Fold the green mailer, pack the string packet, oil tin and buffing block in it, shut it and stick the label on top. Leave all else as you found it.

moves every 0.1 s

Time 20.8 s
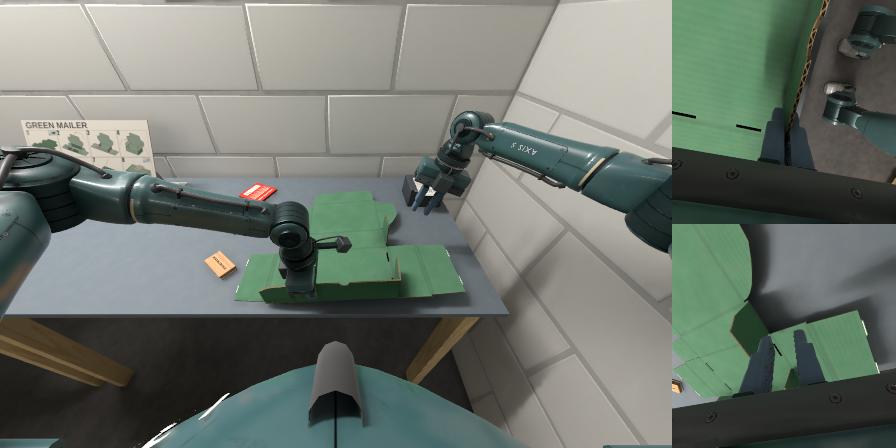C542 R556593366476597501594523474022e604540297 L488618319511599501500501400003e410538304 E500542

R539461472499500494500e528478475 L492485499499500481500
R531459471499500493500 L491485499499500481500
R520467473499500494500 L491487500499500482500
R512480477500500496500 L491489500499500484500
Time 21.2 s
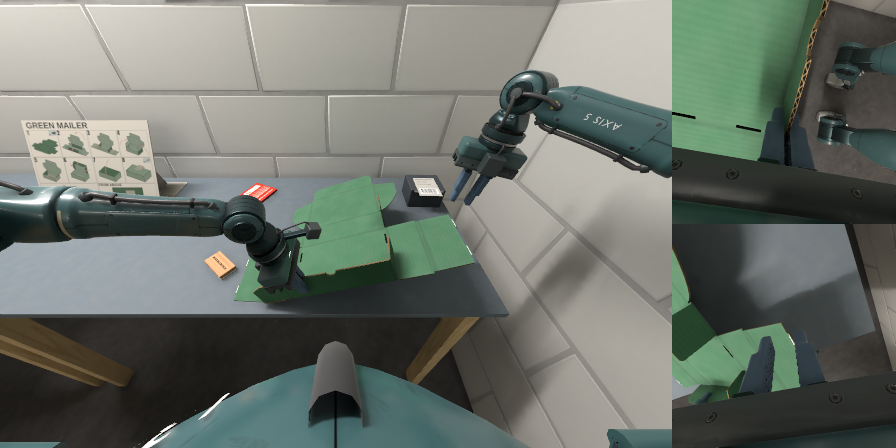C542 R572575353485599501595514474022e615532287 L484610319538592501500501400003e394540294 E500542

R505496482 L493493500499500488500
R498509486499501500500 L495496500499499491500
R483518488499503501500
R470519489499506501500 L500502500
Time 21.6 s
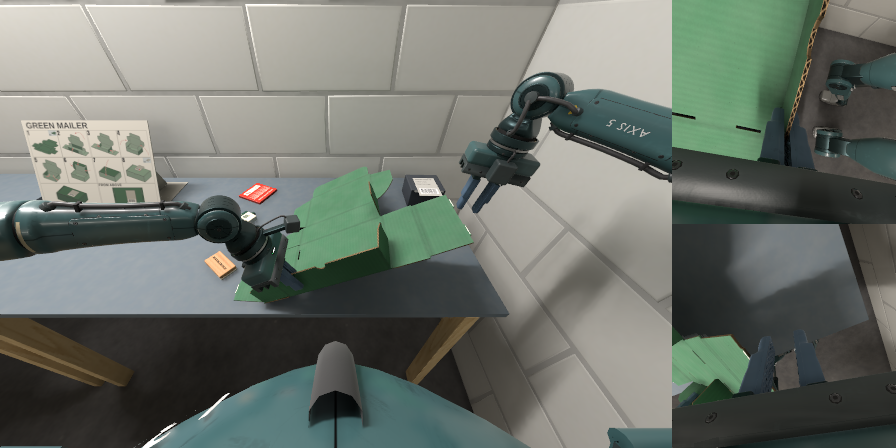C542 R571577346486599501595513472022e618533283 L482608319549587501500501400003e387542288 E500542

R469505489498510501500 L502505500499500502500
R474492488497512501500 L507505500499500505500
R480493487498515501500 L509508501499498510500e520492519
R484503488497517501500 L510511502500499513500e529490524
